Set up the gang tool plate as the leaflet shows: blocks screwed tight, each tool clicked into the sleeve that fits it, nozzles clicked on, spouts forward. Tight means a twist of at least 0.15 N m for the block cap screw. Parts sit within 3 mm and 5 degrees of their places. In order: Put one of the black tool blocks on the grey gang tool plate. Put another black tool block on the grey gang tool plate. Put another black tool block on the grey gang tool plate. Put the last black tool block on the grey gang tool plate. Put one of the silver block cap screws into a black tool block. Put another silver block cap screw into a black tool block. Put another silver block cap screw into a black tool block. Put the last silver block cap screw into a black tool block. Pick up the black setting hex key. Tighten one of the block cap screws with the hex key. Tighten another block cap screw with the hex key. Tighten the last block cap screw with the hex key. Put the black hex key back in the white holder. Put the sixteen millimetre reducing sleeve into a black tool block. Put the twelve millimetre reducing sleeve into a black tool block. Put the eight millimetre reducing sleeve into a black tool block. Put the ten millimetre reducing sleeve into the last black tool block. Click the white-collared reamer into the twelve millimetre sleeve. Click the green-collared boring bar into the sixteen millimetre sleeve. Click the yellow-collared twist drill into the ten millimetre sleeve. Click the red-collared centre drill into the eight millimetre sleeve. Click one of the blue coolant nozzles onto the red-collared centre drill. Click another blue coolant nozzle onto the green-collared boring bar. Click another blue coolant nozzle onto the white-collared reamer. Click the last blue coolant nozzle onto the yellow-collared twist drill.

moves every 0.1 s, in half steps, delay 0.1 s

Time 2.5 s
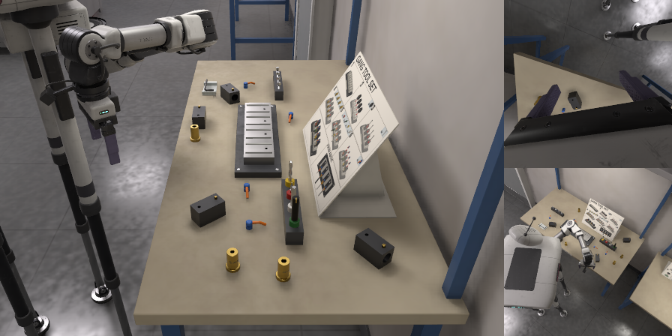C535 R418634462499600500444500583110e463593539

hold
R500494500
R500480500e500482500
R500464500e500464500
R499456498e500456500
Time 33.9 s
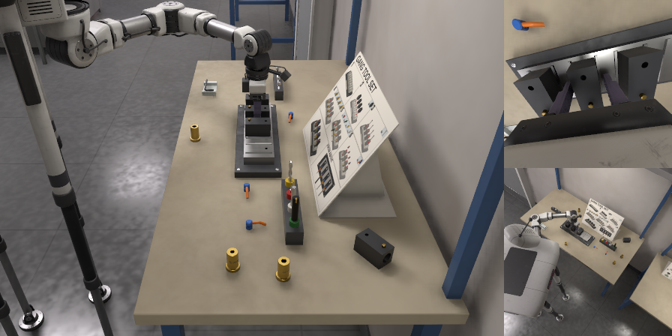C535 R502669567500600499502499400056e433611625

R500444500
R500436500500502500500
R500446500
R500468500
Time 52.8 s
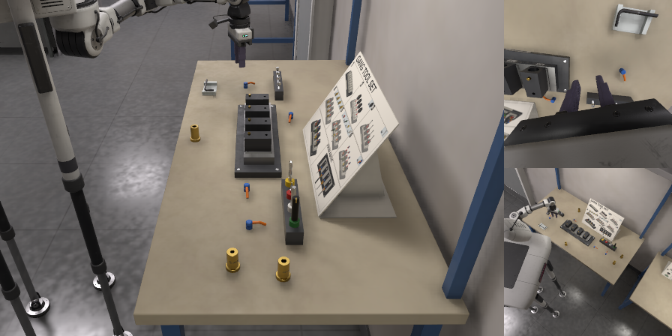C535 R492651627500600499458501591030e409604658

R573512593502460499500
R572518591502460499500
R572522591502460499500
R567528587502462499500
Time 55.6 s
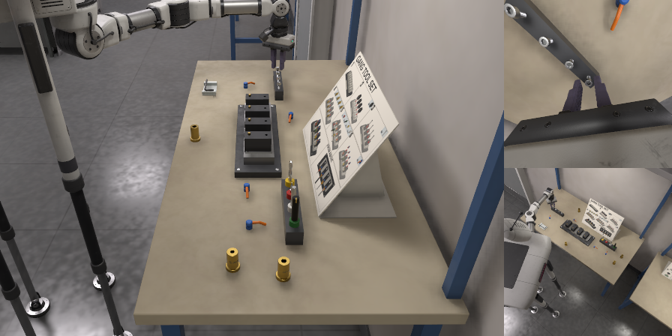C535 R522672664501600501413500549011e434612643

hold
hold
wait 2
R500486500
R500470500
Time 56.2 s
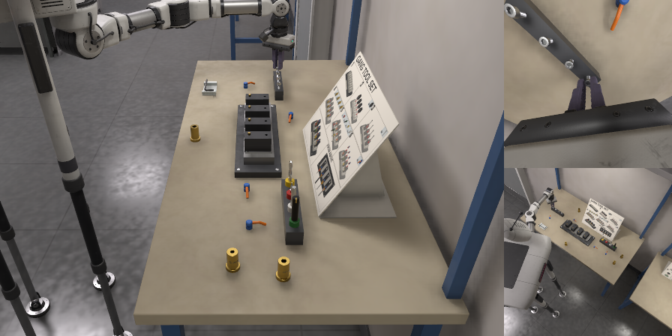C535 R522671664501600501413500549011e434612643

R500458500
R500452500
R500450500
R499450498500498500500
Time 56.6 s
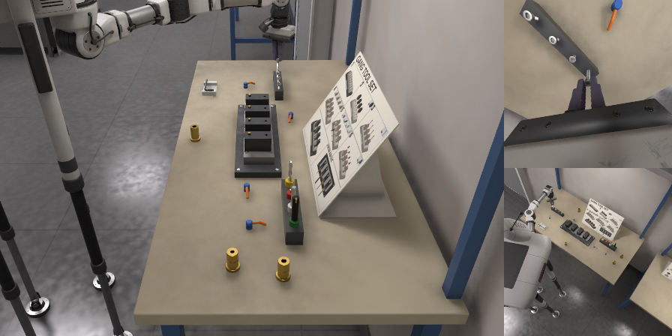C535 R522661664501600500413500549011e434606643

R499444487500494500500
R494440468498488501500
R489444434500480500500
R484454404500476500500
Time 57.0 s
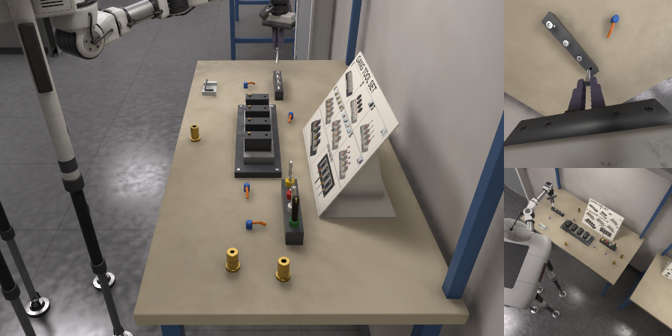C535 R521648656501600501409500541011e431600644

R482466386500476500500e478488514
R480476380498474501500e488496508
R480484380498474501500
R479490378498474501500
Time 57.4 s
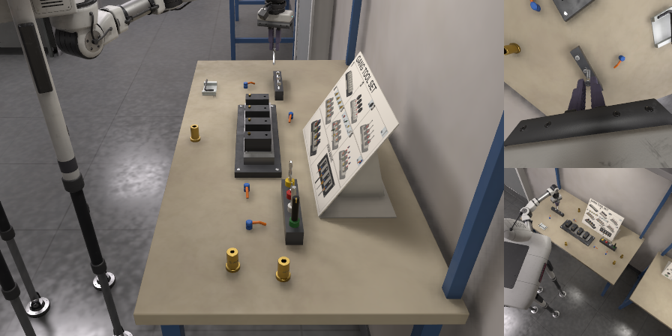C535 R516642631501600501403501523011e428598646

R480496375498474501500
R481498377498474501500
R481504381498476501500
R483508388498478501500
